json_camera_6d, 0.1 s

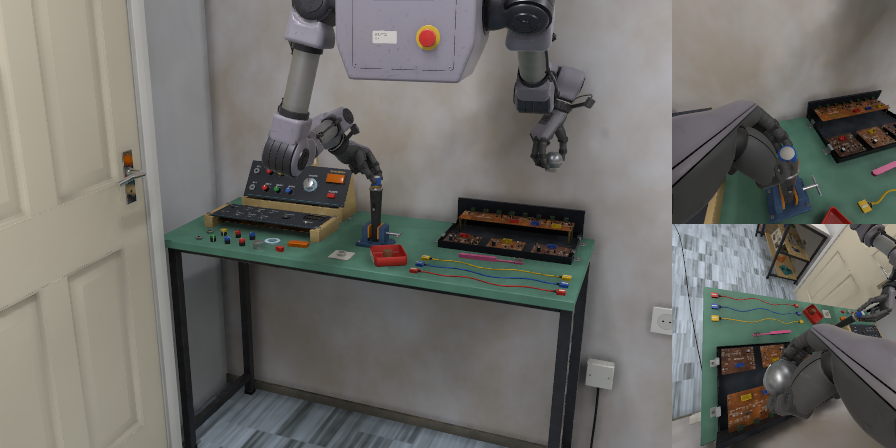R 606 -177 2087, 25 88 40, -88 38 -30, 43, tips 15 17 124, 23 75 125, 5 74 125, -12 43 55, -28 40 51. L 112 -131 2130, 53 85 8, -36 31 -88, 19, tips 15 -29 124, 22 -63 126, 5 -62 125, -12 -43 56, -28 -40 51. Base. Camera 744, -1 -95 -31
{"right": {"position": [0.606, -0.177, 2.087], "rotation": [0.417, 0.275, -0.866, -0.875, 0.379, -0.301], "gripper": 0.043, "thumb": [0.015, 0.017, 0.124], "index": [0.023, 0.075, 0.125], "middle": [0.005, 0.074, 0.125], "ring": [-0.012, 0.043, 0.055], "little": [-0.028, 0.040, 0.051]}, "left": {"position": [0.112, -0.131, 2.130], "rotation": [0.769, -0.433, -0.471, -0.363, 0.311, -0.878], "gripper": 0.019, "thumb": [0.015, -0.029, 0.124], "index": [0.022, -0.063, 0.126], "middle": [0.005, -0.062, 0.125], "ring": [-0.012, -0.043, 0.056], "little": [-0.028, -0.040, 0.051]}, "base": [0.000, 0.000, 0.000]}

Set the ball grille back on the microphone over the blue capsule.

{"right": {"position": [0.606, -0.177, 2.088], "rotation": [0.417, 0.276, -0.866, -0.875, 0.379, -0.301], "gripper": 0.028, "thumb": [0.016, 0.035, 0.121], "index": [0.023, 0.067, 0.124], "middle": [0.005, 0.066, 0.123], "ring": [-0.012, 0.042, 0.056], "little": [-0.027, 0.039, 0.052]}, "left": {"position": [0.112, -0.132, 2.130], "rotation": [0.767, -0.433, -0.474, -0.365, 0.312, -0.877], "gripper": 0.005, "thumb": [0.015, -0.033, 0.123], "index": [0.021, -0.060, 0.125], "middle": [0.005, -0.060, 0.124], "ring": [-0.012, -0.043, 0.056], "little": [-0.028, -0.040, 0.051]}, "base": [0.000, 0.000, 0.000]}
